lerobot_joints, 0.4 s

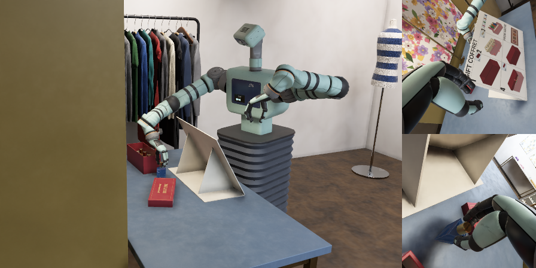R joints 61 30 -49 56 115 -78 -42, 566 -94 72, 0 0 -100, 6 100 0, 30, tips 13 18 104, 18 61 105, 3 61 105. L joints 66 93 -47 96 153 -88 -20, 453 346 351, -1 0 -100, -40 91 0, 23, tips 12 -22 104, 17 -58 105, 4 -57 105. Torso joints 290. Base. Camera 1690 1260 707, -69 -67 -27, -71 71 3
{"right_j1.pos": 61.1, "right_j2.pos": 29.7, "right_j3.pos": -49.4, "right_j4.pos": 56.0, "right_j5.pos": 115.2, "right_j6.pos": -78.4, "right_j7.pos": -41.6, "right_grip.pos": 37, "right_thumb_x.pos": 12.6, "right_thumb_y.pos": 18.2, "right_thumb_z.pos": 104.5, "right_index_x.pos": 17.9, "right_index_y.pos": 60.7, "right_index_z.pos": 105.2, "right_middle_x.pos": 3.4, "right_middle_y.pos": 60.9, "right_middle_z.pos": 105.2, "left_j1.pos": 66.1, "left_j2.pos": 92.9, "left_j3.pos": -47.4, "left_j4.pos": 95.8, "left_j5.pos": 153.0, "left_j6.pos": -87.5, "left_j7.pos": -20.1, "left_grip.pos": 29, "left_thumb_x.pos": 12.2, "left_thumb_y.pos": -21.6, "left_thumb_z.pos": 104.0, "left_index_x.pos": 17.3, "left_index_y.pos": -57.6, "left_index_z.pos": 104.9, "left_middle_x.pos": 3.7, "left_middle_y.pos": -57.2, "left_middle_z.pos": 105.0, "t1.pos": 290.2, "forward.pos": 0.0, "left.pos": 0.0, "turn_left.pos": 0.0}

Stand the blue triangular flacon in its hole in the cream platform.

{"right_j1.pos": 61.1, "right_j2.pos": 29.8, "right_j3.pos": -49.4, "right_j4.pos": 56.1, "right_j5.pos": 115.1, "right_j6.pos": -78.3, "right_j7.pos": -41.5, "right_grip.pos": 10, "right_thumb_x.pos": 12.6, "right_thumb_y.pos": 30.5, "right_thumb_z.pos": 104.5, "right_index_x.pos": 17.8, "right_index_y.pos": 48.2, "right_index_z.pos": 105.3, "right_middle_x.pos": 3.4, "right_middle_y.pos": 48.4, "right_middle_z.pos": 105.2, "left_j1.pos": 66.1, "left_j2.pos": 92.9, "left_j3.pos": -47.4, "left_j4.pos": 95.8, "left_j5.pos": 153.0, "left_j6.pos": -87.5, "left_j7.pos": -20.1, "left_grip.pos": 29, "left_thumb_x.pos": 12.1, "left_thumb_y.pos": -21.8, "left_thumb_z.pos": 104.0, "left_index_x.pos": 17.3, "left_index_y.pos": -57.6, "left_index_z.pos": 104.9, "left_middle_x.pos": 3.7, "left_middle_y.pos": -57.2, "left_middle_z.pos": 105.0, "t1.pos": 290.3, "forward.pos": 0.0, "left.pos": 0.0, "turn_left.pos": 0.0}
